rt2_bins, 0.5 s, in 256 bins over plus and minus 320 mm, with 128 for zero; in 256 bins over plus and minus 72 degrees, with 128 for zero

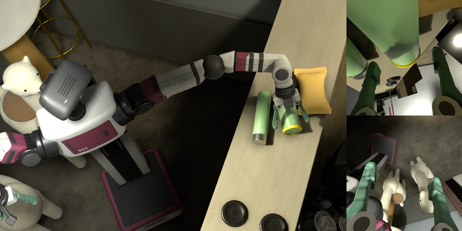R 270 -287 236, 0 0 -100, 0 -100 0, 100. L 341 681 70, 57 -6 -82, 29 95 13, 100. Camera 821 211 1493, -44 6 -90, 40 91 -13

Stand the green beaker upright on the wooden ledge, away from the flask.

0 128 128 128 128 128 128 0 125 131 115 128 128 128 0
